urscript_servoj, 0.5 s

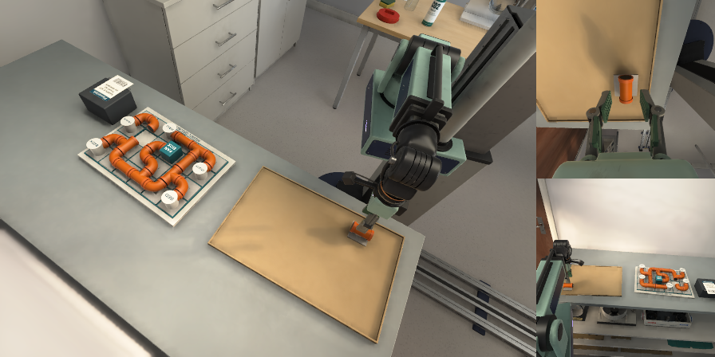R joints -80 95 7 7 0 -95 93, 131 465 92, 1 0 -100, -22 -98 0, 46. Torso joints 610. Base. Camera 361 837 711, 6 -56 -83, -96 -25 10
servoj([-1.4003, 1.6541, 0.007, 0.007, -0.0059, -1.6572, 1.6167])
rq_move(132)
set_torso([0.610])
set_base([0.000, 0.000, 0.0000])

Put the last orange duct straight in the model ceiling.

servoj([-1.4283, 1.6139, 0.007, 0.007, -0.0003, -1.6137, 1.6772])
set_base([0.000, 0.000, -0.0001])
